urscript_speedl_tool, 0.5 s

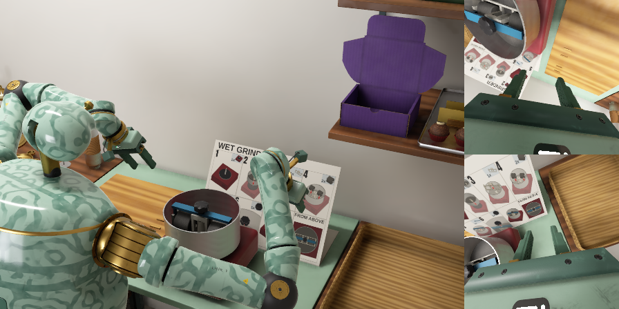R 145 844 1242, 33 82 46, 81 0 -59, 36. L -273 834 1445, 43 87 24, -84 29 47, 60. Base. Camera 1133, -1 49 87, 100 2 0

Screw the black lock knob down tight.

halt
